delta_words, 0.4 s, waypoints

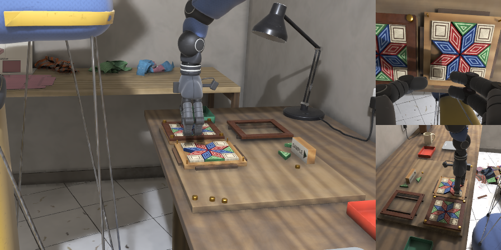R 14 416 1242, 0 100 0, 19 0 -98, 39, tips 0 -31 159, 15 30 160, -15 30 160. Camera 497, 1 30 95, 100 -3 0

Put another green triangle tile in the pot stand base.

R right 1 up 4 tipaway 0t500500500i500500500m500500500
